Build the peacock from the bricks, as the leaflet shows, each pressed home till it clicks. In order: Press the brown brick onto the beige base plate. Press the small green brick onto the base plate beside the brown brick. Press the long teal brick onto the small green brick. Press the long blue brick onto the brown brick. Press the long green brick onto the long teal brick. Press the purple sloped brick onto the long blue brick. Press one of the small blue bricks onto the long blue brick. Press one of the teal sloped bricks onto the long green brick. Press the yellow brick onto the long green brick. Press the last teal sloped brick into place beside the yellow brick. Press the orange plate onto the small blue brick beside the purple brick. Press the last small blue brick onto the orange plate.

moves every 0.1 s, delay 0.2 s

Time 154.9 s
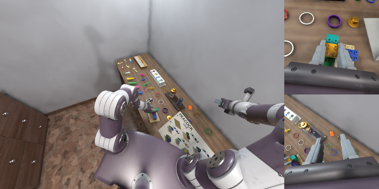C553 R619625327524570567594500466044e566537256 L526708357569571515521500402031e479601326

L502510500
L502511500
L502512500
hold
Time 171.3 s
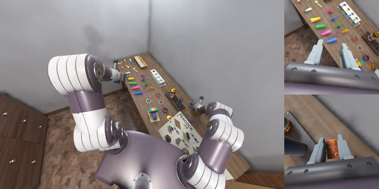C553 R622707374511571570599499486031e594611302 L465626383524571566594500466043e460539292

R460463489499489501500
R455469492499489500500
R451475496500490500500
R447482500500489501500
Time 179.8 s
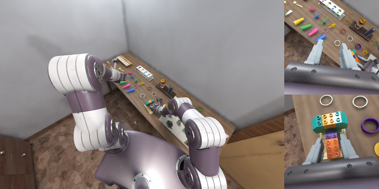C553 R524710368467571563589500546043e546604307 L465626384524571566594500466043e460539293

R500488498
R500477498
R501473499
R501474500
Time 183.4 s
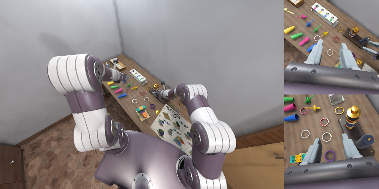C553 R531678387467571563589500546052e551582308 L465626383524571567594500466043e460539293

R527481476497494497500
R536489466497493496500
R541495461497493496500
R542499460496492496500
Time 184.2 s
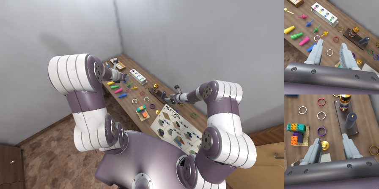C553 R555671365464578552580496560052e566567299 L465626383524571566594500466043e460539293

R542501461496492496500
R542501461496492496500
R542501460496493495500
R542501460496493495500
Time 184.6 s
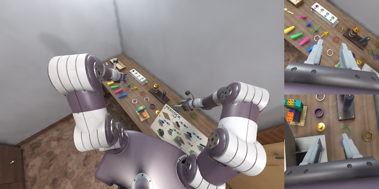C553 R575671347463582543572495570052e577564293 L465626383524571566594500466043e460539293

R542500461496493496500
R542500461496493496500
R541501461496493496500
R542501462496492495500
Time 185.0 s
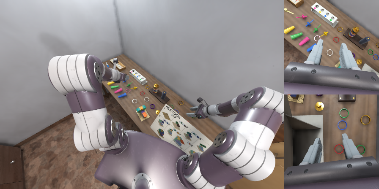C553 R593672331464586536564495577052e588562285 L465626384524571566594500466043e460539293

R542501461496492495500
R542502461496493495500
R541507462496493496500
R539515464496493496500
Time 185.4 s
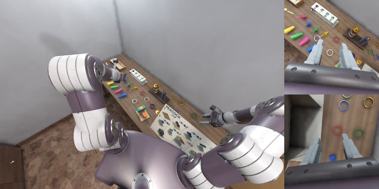C553 R610672314466590528555495584052e597562277 L465626384524571566594500466043e459539293

R533527468496493495500
R527538474496493495500
R518547483496492495500
R509552491496492495500
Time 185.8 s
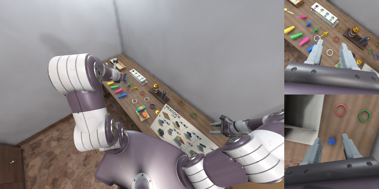C553 R626681300469593520546496589052e607569272 L465626384524571566594500466043e459539293

R503554495496493495500
R501552497497494495500
R500542498498495495500
R499529498498496496500
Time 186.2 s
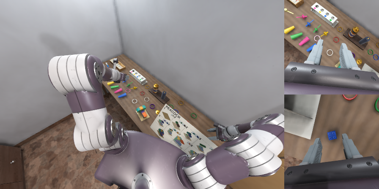C553 R630704297472595511535499594052e615585275 L465626384524571566594500466043e459539293

R499514499499498498500
R499504499
hold
hold
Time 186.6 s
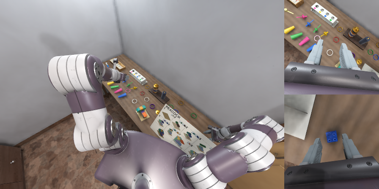C553 R630715296475596508531500595052e617596278 L465626383524571566594500466043e459539293

R497510500
R495521501
R496522500
R498517500
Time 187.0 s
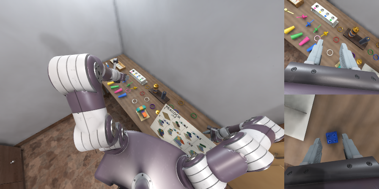C553 R629718296475597508531500595052e617598278 L465626384524571566594500466043e460539293

R499511499
R499506499
hold
R499500500500500499500
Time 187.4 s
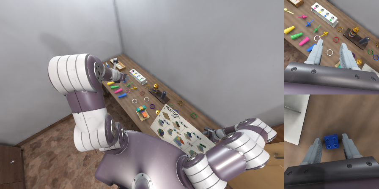C553 R628725296475597508531500595052e617605279 L465626384524571566594500466043e459539293

R500499500500500499460
R500499499500500500460
R499499499500500500460
R499499499500500500490
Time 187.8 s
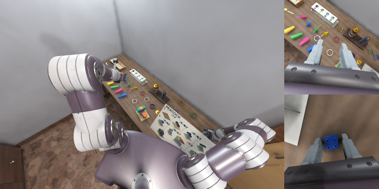C553 R629725297476597508531500595035e618606279 L465626384524571566594500466043e459539293

R499499500500500500490
R499499500500500500490
hold
hold
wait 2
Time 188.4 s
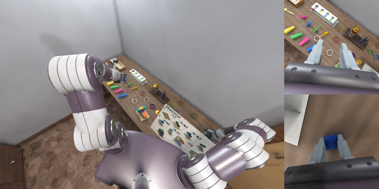C553 R628725297475597508531500595031e617606279 L465626384524571566594500466043e459539293

R498484501
R494469504
R482465514500497500500
R471470525500494500500
R464477532500492500500
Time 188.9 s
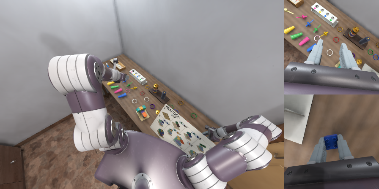C553 R626717298476597508530500595031e616600279 L465626384524571566594500466043e459539293

R461483535500492501500
R460487536500492501500
R460488536501492501500
R459488536501492501500
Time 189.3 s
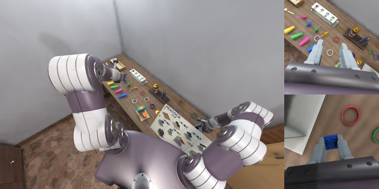C553 R612708312476597504520500598031e606589289 L465626384524571566594500466043e460539293

R459488536501492501500
R460489536500492501500
R460489536500493501500
R460489536501493501500
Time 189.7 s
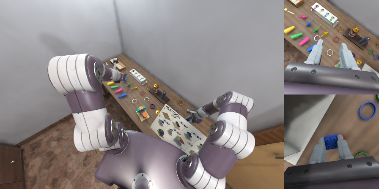C553 R595704328475597502507500600031e593586300 L465626383524571567594500466043e460539293

R460488536501492501500
R461488536501492501500
R461489536500492500500
R460489536500492500500
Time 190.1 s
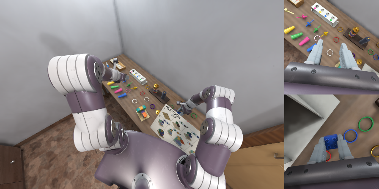C553 R578699344475597499496500600031e580585308 L465626383524571566594500466043e460539292

R459489534501492501500
R456490530501492501500
R452492524500492501500
R449496513500492501500
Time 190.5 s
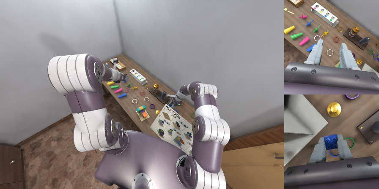C553 R561695359475597496484500599031e567587315 L465626383524571566594500466043e460539292

R448499502501493501500
R448502491501493500500
R449504482500492500500
R450506477500492501500
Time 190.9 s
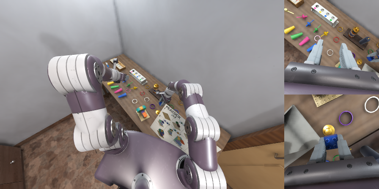C553 R539693364476597493473500596031e554590317 L465626383524571566594500466043e460539292

R452507474500492501500
R454507473500492501500
R455506474500492501500
R464505479500494501500
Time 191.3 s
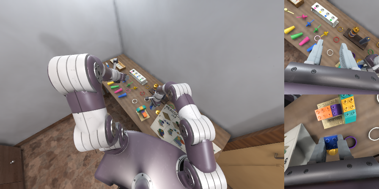C553 R518697355477597490461500592031e540588316 L465626383524571566594500466043e460539292

R476503485500496501500
R488501492
R497500497
R501499499500500500500
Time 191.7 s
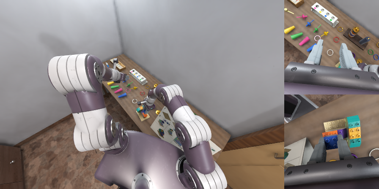C553 R504699347477597488454500589031e530588313 L465626383524571566594500466043e460539293

R501499499
hold
R500500499
R500503500
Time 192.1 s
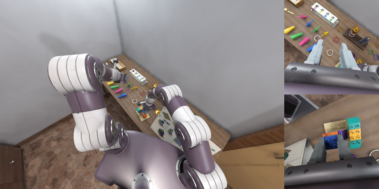C553 R503699347477597488454500589031e529588313 L465626383524571566594500466043e460539292

R499506501
R499509500
R500511499
R501510499
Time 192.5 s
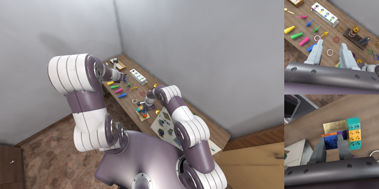C553 R503700347477597488454500589031e529590313 L465626383524571566594500466043e460539293

R501508499
R501505499
R500503499
R500501499
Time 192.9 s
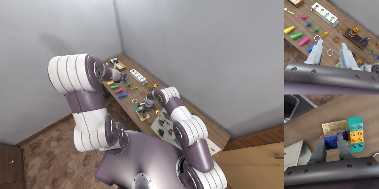C553 R503705348477597488454500589031e529594314 L465626383524571566594500466043e460539292

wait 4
R501499499
R502499499
hold
hold
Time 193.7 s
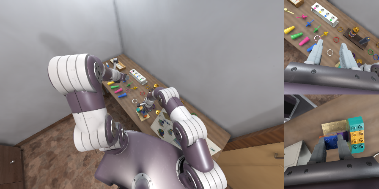C553 R503706348477597488454500589031e529595314 L465626383524571566594500466043e460539292

hold
R500499498
R500499498500501500500
hold
R500500498
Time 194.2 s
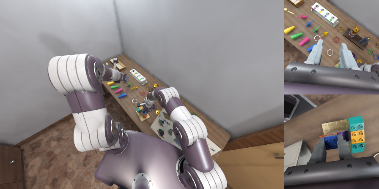C553 R503706347477597488454500589031e529595314 L465626383524571566594500466043e460539292

R500501498
R501503499
R501505499
R500507499
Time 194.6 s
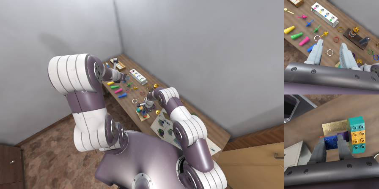C553 R503707347477597488454500589031e529595314 L465626383524571566594500466043e460539292

R500510499
R500513498
R500515498
hold
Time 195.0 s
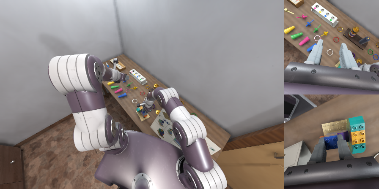C553 R503707348478597488455500589031e528596316 L465626384524571567594500466043e460539294

hold
R501509499
R501503500
R501500500
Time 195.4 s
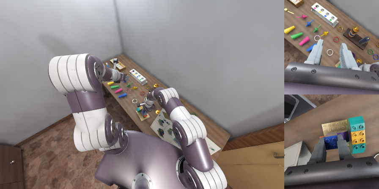C553 R503707349477597488455500589031e529596316 L465625384524571567594500466043e460539294

R501498500
R501497499
hold
R501499498
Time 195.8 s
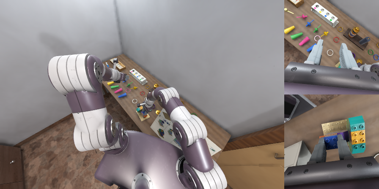C553 R503707347477597488454500589031e529595314 L465626383524571566594500466043e460539292

R500502498
R500505499
R500507499
R500510499
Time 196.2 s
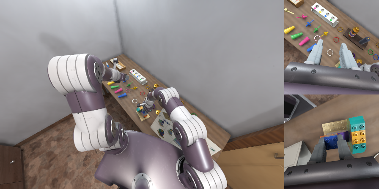C553 R503707348477597488454500589031e529595315 L465626383524571566594500466043e460539293

R500513498
R500514498
R500515498
hold
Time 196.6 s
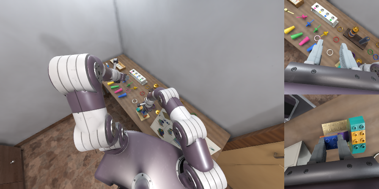C553 R503707349477597489454500589031e529596316 L465625384524571567594500466043e460539294

hold
R500508498
R501501499
R501498499
R501495499
R500495499
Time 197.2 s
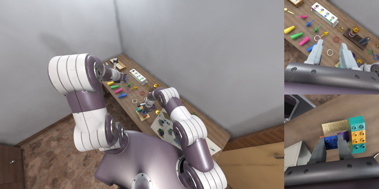C553 R503707348477597488455500589031e529595315 L465626384524571567594500466043e460539293

hold
hold
hold
hold
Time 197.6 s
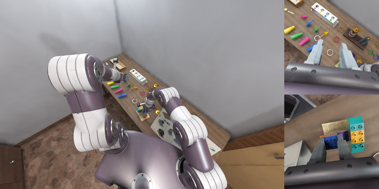C553 R503706348477597488454500589031e529594314 L465626383524571566594500466043e460539293

hold
R501501499
R501502499
R500503499
